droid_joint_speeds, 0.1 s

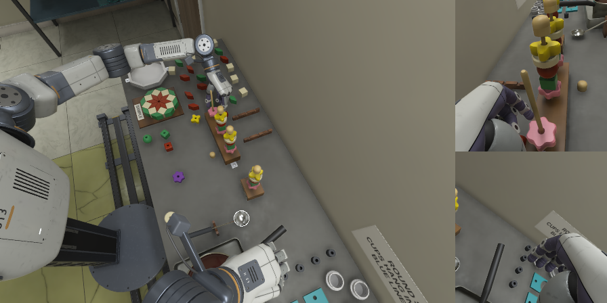R joints 100 52 -81 107 -104 78 -135, 574 -199 278, 0 0 -100, 98 20 0, 70, tips 15 5 124, 21 89 126, 4 90 126, -12 90 121, -28 92 108. L joints 55 54 -47 65 110 -80 -39, 578 345 78, -29 -31 -91, -68 73 -3, 31, tips 15 -14 125, 15 -76 125, 6 -44 67, -10 -41 60, -21 -40 54. Torso joints 666. Camera 536 -194 773, 7 44 -89, 98 -18 -1

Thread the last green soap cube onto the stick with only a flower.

[0.01, 0.00, 0.00, 0.02, 0.00, 0.01, 0.02, 0.27, 0.000, 0.000, 0.000, 0.000, 0.000, 0.000, 0.000, 0.000, 0.000, 0.000, 0.000, 0.000, 0.000, 0.000, 0.000, 0.13, 0.09, 0.08, -0.23, 0.04, -0.29, -0.16, 0.65, 0.000, 0.000, 0.000, 0.000, 0.000, 0.000, 0.000, 0.001, 0.011, 0.000, 0.000, 0.000, 0.000, 0.000, 0.000, 0.000]
